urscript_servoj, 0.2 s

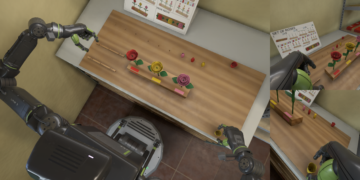R joints 81 100 -100 113 110 -38 -16, 356 -391 63, -9 24 -97, 94 34 0, 25, tips 15 19 124, 15 74 126, 7 43 74, -10 41 65, -22 39 59. L joints 77 88 -61 107 121 -62 9, 417 314 269, -11 -52 -85, -95 30 -7, 31, tips 15 -15 125, 15 -79 126, 6 -44 74, -10 -40 66, -22 -39 59. Torso joints 380. Base. Camera 231 -142 1017, 12 22 -97, 49 -86 -14
servoj([1.4159, 1.7413, -1.7466, 1.9710, 1.9126, -0.6650, -0.2877]) # right
rq_move(189) # right
set_thumb([0.015, 0.019, 0.124]) # right
set_index([0.015, 0.074, 0.126]) # right
set_middle([0.007, 0.043, 0.074]) # right
set_ring([-0.010, 0.041, 0.065]) # right
set_little([-0.022, 0.039, 0.059]) # right
servoj([1.3417, 1.5344, -1.0621, 1.8700, 2.1133, -1.0840, 0.1568]) # left
rq_move(173) # left
set_thumb([0.015, -0.015, 0.125]) # left
set_index([0.015, -0.079, 0.126]) # left
set_middle([0.006, -0.044, 0.074]) # left
set_ring([-0.010, -0.040, 0.066]) # left
set_little([-0.022, -0.039, 0.059]) # left
set_torso([0.380])
set_base([0.000, 0.000, 0.0000])

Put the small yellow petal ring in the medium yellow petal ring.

servoj([1.3956, 1.7150, -1.7744, 1.9418, 1.9276, -0.6205, -0.3193]) # right
rq_move(190) # right
set_middle([0.007, 0.043, 0.073]) # right
set_little([-0.021, 0.039, 0.059]) # right
set_base([0.000, 0.000, 0.0002])
